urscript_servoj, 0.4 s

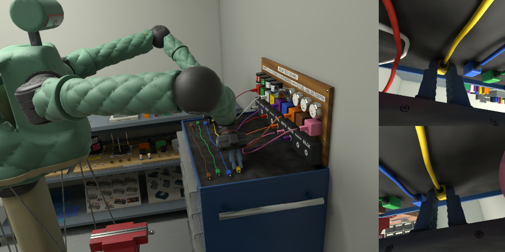R joints 100 44 -123 111 -105 106 -15, 689 -353 17, -10 -69 -72, 99 -14 0, 14. L joints 103 19 -127 100 81 -96 159, 771 139 17, 12 68 -72, -99 17 0, 14. Torso joints 760. Camera 293 -1282 587, 22 90 -37, 96 -28 -10
servoj([1.7466, 0.7695, -2.1479, 1.9362, -1.8319, 1.8414, -0.2608]) # right
rq_move(223) # right
servoj([1.8060, 0.3288, -2.2226, 1.7380, 1.4098, -1.6829, 2.7727]) # left
rq_move(223) # left
set_torso([0.760])

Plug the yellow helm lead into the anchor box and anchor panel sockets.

servoj([1.8010, 0.7821, -2.1321, 1.9830, -1.8320, 1.8685, -0.3170]) # right
rq_move(255) # right
servoj([1.8615, 0.3382, -2.2114, 1.7858, 1.4086, -1.6894, 2.7233]) # left
rq_move(255) # left
